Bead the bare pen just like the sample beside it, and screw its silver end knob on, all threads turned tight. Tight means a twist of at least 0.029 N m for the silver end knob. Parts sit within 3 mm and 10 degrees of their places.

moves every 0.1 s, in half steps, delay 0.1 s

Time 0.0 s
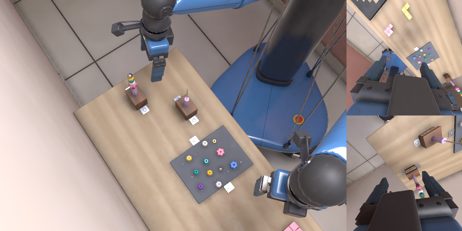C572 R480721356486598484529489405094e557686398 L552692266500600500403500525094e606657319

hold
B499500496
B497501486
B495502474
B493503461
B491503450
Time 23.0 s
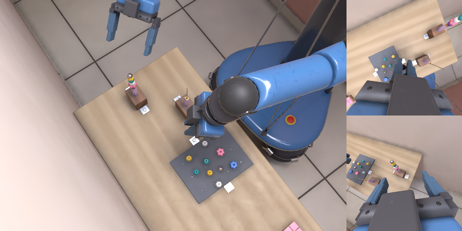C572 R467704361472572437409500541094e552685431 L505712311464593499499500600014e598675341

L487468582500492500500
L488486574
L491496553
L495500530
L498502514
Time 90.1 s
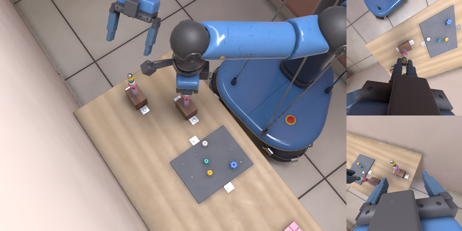C572 R467704361472572437409500541094e552685431 L504709334500600500495500400013e581665347

hold
L500498500500508500500
L500498500500546500500
L500498500500586500500
L500498500499604502500
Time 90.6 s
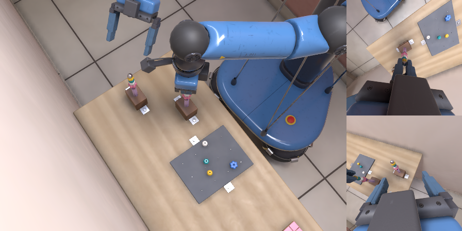C572 R467704361472572437409500541094e552685431 L504709334500600500479500402013e581665347

L500498500499608502500
L500500500500608500500
L500500500500608500500
L500500500500608500500
L500500500499608502500
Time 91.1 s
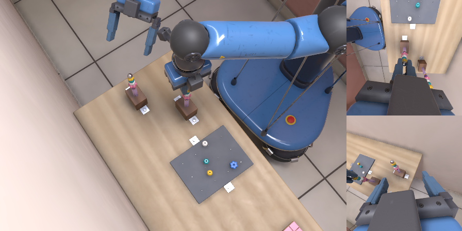C572 R467704361472572437409500541094e552685431 L504709334500600500406500467012e581665347

L500498500499608502500
L500498500500608500500
L500500500500608500500
L500500500500608500500
L500500500500608500500
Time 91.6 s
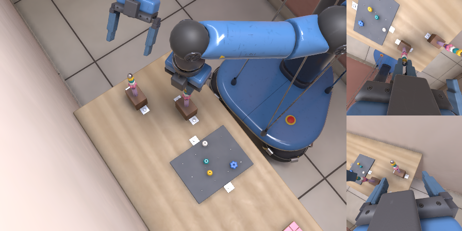C572 R467704361472572437409500541094e552685431 L504709334500600500424500565013e581665347

L500500500500608500500
L500498500502608501500
L500498500500608500500
L500500500500608500500
L500500500500608500500
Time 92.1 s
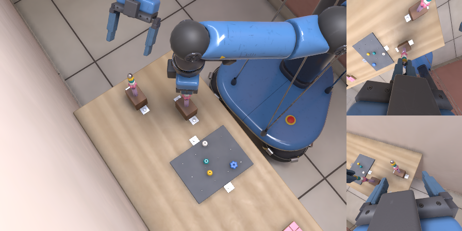C572 R467704361472572437409500541094e552685431 L504709334500600500518500598013e581665347

L500500500500608500500
L500498500500608500500
L500498500500606500500
L500500500500608500500
L500500500499608502500
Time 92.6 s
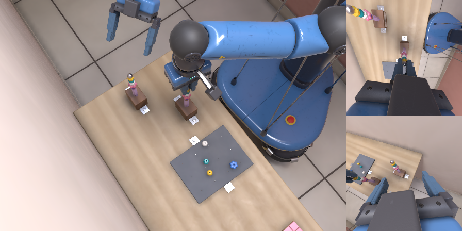C572 R467704361472572437409500541094e552685431 L504709334501600500594499535013e581665347

L500498500500608503500
L500498500502608501500
L499500502500608500500
L499500502500608500500
L500500500502600501510
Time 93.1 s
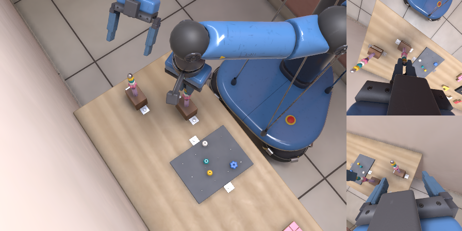C572 R467704361472572437409500541094e552685431 L504709334501600500577499437013e581665347

L500498500502562501500
hold
hold
L502500501
L502500501500500500500
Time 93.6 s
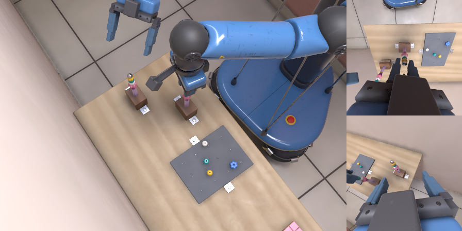C572 R467704361472572437409500541094e552685431 L504709334500600500539500408023e581665347

hold
L500500500
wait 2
L500500500500456500500
L500500500500414500500
L500498500500400500500
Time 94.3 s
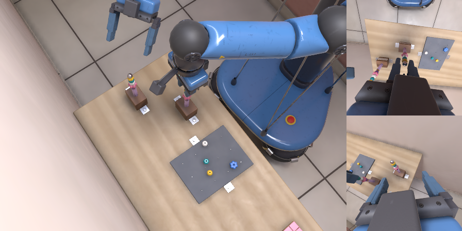C572 R467704361472572437409500541094e552685431 L504709334500600500559500419023e581665347

L501498498500398500500
L503500500500398500500
L502500501500398500500
L500500500500400500500
L500500500500400500500
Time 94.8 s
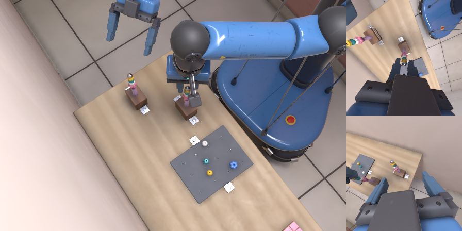C572 R467704361472572437409500541094e552685431 L504709334500600500600500504023e582665347

L500500500500398500500
L500498500500398500500
L502498501500398500500
L502500501500398500500
L500500500500398500500
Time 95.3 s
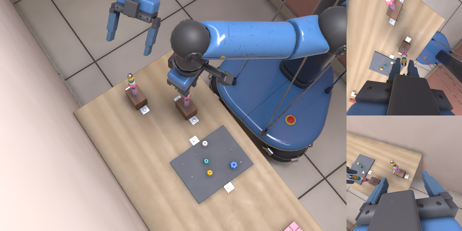C572 R467704361472572437409500541094e552685431 L504709334500600500552500585023e582665347

L500500500500398500500
L500500500500398500500
L500500500500398500500
L500498500500398500500
L502498501500400500500
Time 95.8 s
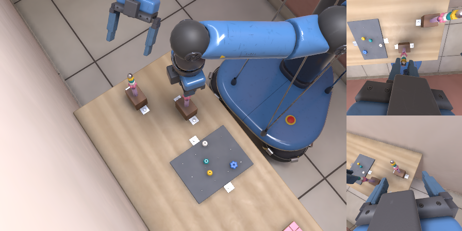C572 R467704361472572437409500541094e552685431 L504709334500600500458500591023e582665347

L502500501500400500500
L500500500502398501500
L500498500502398501500
L501498498500398500500
L500500500500398500500
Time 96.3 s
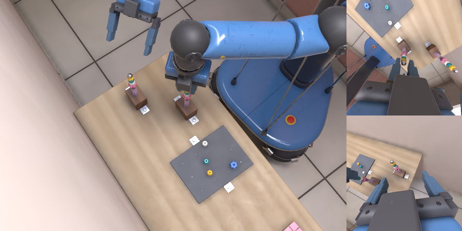C572 R467704361472572437409500541094e552685431 L504709334500600500401500516023e582665347

L500500500500406500500
L500500500500442500500
L500500500500480500500
hold
L502498501500502500496
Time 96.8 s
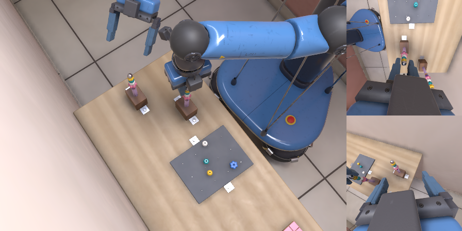C572 R467704361472572437409500541094e552685431 L504709334500600500408500461023e581665347

hold
hold
L500500500
hold
L500500500500500500496
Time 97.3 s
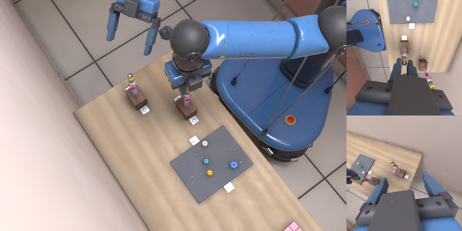C572 R467704361472572437409500541094e552685431 L504709334500600500408500462019e581665347

hold
L500498500500500500496
hold
hold
L500500500500506500500
L500500500500542500497
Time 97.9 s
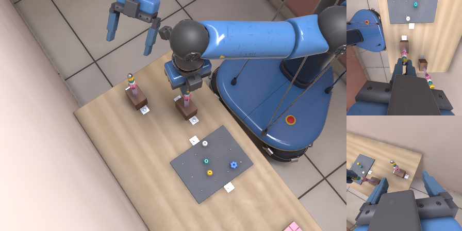C572 R467704361472572437409500541094e552685431 L504709334500600500408500462013e581665347

L500498500500582500497
L500498500500600500497
L500498500500602500497
L500498500500602500497
L500498500502602501497
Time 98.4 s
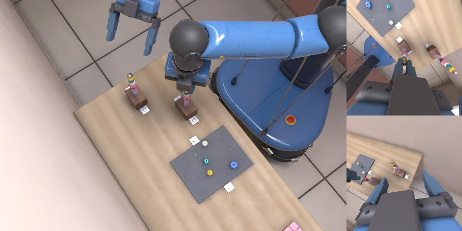C572 R467704361472572437409500541094e552685431 L504709334501600500405501532013e581665347

L500498500502602501497
L502500501500602500506
L502500501500600500500
L502500501500602500500
L500500500500602500500
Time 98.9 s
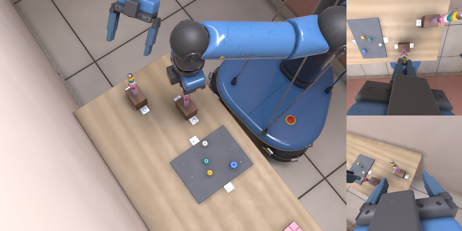C572 R467704361472572437409500541094e552685431 L504709334500600500474500596013e581665347

L500500500500602500500
L500498500499602502500
L500498500499602502500
L500498500500602500500
L500500500500602500500
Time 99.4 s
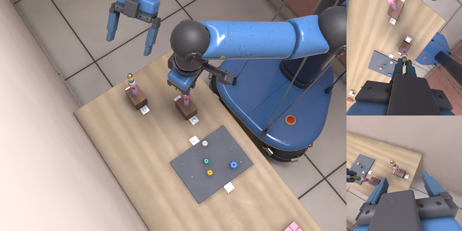C572 R467704361472572437409500541094e552685431 L504709334500600500566500575013e582665347

L502500501500602500500
L502500501500602500500
L502500501500602500500
L500500500500602500500
L500500500500602500500
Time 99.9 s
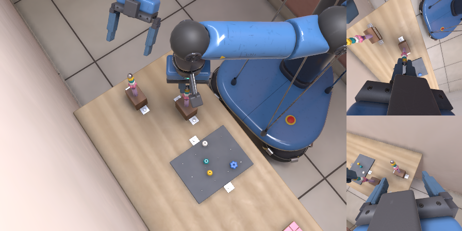C572 R467704361472572437409500541094e552685431 L504709334500600500599500487013e582665347

L500498500500602500500
L500498500500602500500
L500498500500596500510
L500498500500560500509
hold
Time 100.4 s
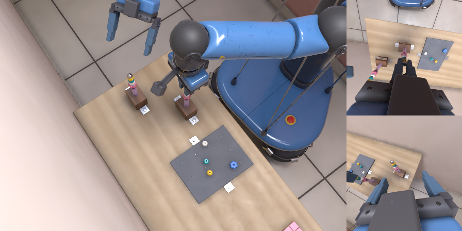C572 R467704361472572437409500541094e552685431 L504709334501600500547500412013e581665347

hold
hold
hold
hold
hold
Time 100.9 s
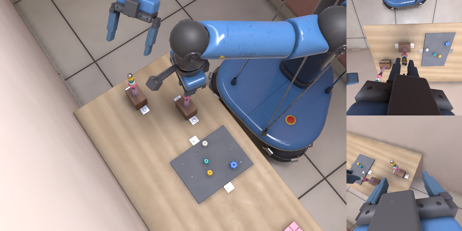C572 R467704361472572437409500541094e552685431 L504709334500600500539500408022e581665347

L502480501499500507500
L509460502498500514530
L532466506496500520500
L555480511495500527540
L567488511495500530540
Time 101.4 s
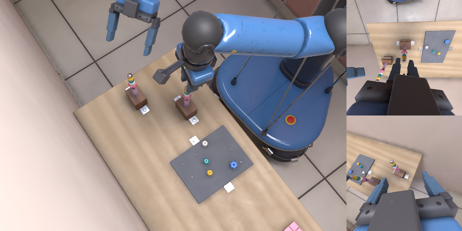C572 R466704361472572437409500541094e552685431 L507703334491600498539502408022e587670348

L567490511495500530540
L553494509496500523540
L534498506498500514532
L514500502499500507500
hold
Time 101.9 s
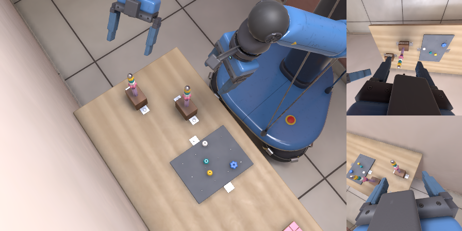C572 R467704361472572437409500541094e552685431 L522700337467594494538508408075e611682352

L499500502
hold
hold
hold
hold
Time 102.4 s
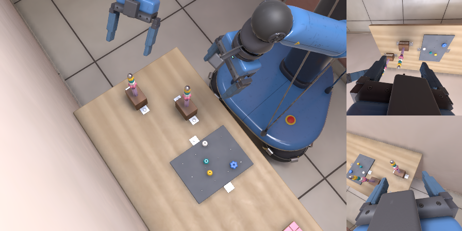C572 R467704361472572437409500541094e552685431 L522701337466594494538508408094e612682353

hold
hold
hold
hold
hold
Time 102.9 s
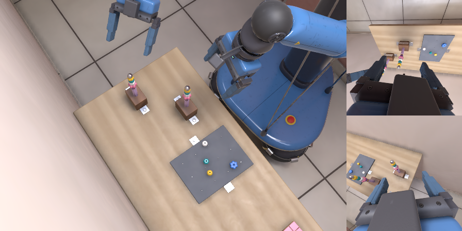C572 R467704361472572437409500541094e552685431 L522701337466594494538508408094e612682353

hold
hold
hold
hold
hold
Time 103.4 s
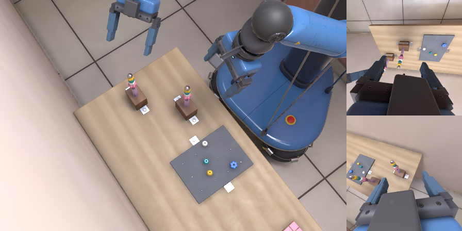C572 R467704361472572437409500541094e552685431 L522701337466594494538508408094e612682353

done
